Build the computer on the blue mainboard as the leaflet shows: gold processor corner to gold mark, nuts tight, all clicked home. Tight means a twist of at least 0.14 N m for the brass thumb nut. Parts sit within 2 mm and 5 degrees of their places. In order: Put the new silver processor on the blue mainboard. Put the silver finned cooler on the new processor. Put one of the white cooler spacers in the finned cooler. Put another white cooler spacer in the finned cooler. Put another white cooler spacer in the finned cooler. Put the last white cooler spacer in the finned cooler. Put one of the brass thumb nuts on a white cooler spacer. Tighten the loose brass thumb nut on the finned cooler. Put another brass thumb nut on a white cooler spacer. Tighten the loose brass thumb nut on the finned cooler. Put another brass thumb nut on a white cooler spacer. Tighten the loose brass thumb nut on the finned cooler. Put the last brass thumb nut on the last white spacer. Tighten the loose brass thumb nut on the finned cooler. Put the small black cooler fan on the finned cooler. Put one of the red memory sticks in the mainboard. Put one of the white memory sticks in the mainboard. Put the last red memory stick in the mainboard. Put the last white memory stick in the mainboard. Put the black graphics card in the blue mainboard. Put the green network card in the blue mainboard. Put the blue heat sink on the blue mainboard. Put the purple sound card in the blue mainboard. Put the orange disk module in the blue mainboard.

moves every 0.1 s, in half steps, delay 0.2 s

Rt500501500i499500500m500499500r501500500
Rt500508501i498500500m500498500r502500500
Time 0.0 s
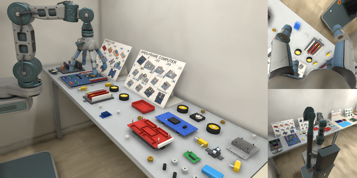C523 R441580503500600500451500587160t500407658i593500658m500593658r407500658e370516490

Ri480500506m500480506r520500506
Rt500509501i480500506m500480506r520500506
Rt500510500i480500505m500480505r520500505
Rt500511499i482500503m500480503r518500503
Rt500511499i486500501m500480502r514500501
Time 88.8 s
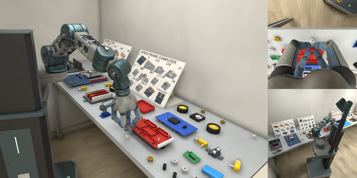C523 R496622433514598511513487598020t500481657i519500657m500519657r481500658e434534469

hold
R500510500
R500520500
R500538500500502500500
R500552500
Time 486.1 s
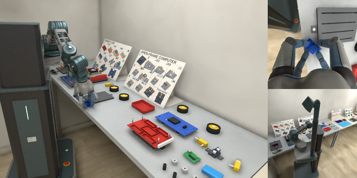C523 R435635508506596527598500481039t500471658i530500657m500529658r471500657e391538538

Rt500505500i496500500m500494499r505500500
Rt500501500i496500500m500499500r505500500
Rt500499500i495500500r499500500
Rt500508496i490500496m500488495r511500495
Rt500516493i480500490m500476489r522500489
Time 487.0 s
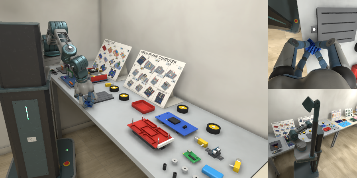C523 R435635508506596527598500481030t500475657i525500657m500524658r476500657e391538538

R500454502
R501438506500498500500
R499442520500488498500
R500456540497480494500t500516493i478500489m500475487r524500488
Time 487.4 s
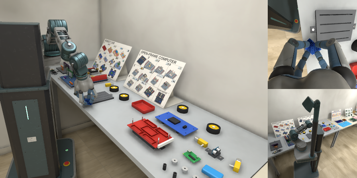C523 R435628508506596527598499481030t500475657i525500657m500524658r476500657e390533540

R502472564495468493500t500517492i477500488m500474486r525500487
R505484584493458491500
R506490594493454491500
R507490598491452491500t500518492i476500487m499473485r526500486
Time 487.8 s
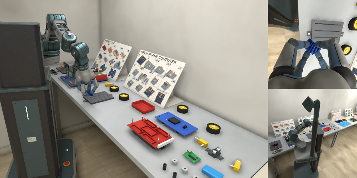C523 R435619519505597524600495500030t500475657i525500657m500524657r476500657e385528551

R507490600491450491500e482466567
R507488602491450491500e484466565
R507488600491450493500t500520490i473500484m499470482r529500483
R503490601493448493500
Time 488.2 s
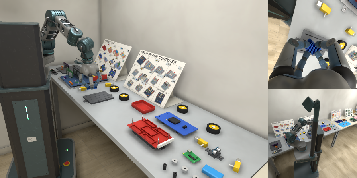C523 R437617540504598520593489536030t500475657i525500657m500524657r476500657e381521565

R499490599493448493500i473500485m499470483
R497490600491448493500m499470483r529500484
R491490601491448495500
R485490599491448495500
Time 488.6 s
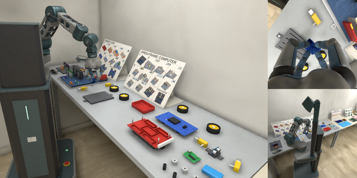C523 R438615561503599515572487569029t500476657i525500657m500524657r476500657e375518577

R478490594493448495500
R470488594493448497500
R459488589491448497500
R450490586491448497500
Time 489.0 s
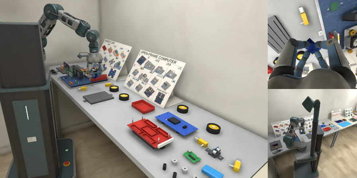C523 R434613582502599510539490592029t500476657i524500657m500524657r476500657e368516587

R441490580494450499500
R435490575494452501500
R431490567494456501500
R430490557494460501500t500519491m499470483
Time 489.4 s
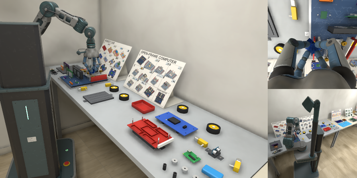C523 R423611600501600505502495600029t500476657i524500657m500524657r476500657e357512595

R440492544496468501500m499470483
R456494531496478501500m499470483
R472498518498486500500m499470483
R483498511498492502500m499470483
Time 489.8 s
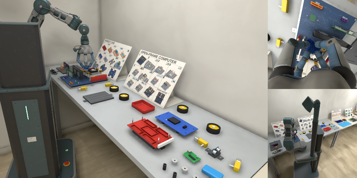C523 R409609611500600501475499597029t500476657i524500657m500524657r476500657e346509597

R492498503m498470483
Rm498470483
Rm498470483
Rm498470483
